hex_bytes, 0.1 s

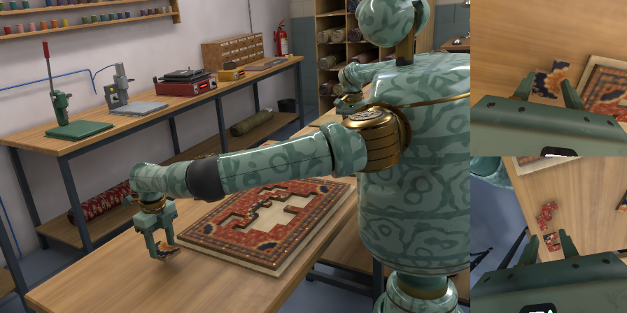R 372 495 1397, 1 100 0, -81 1 58, 41. L -271 599 936, -1 100 0, 62 0 79, 54. Base. Camera 1511, -4 36 93, 99 12 0

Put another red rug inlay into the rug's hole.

800800800800800800A137A48E27A280D7FB7F19A0800800800
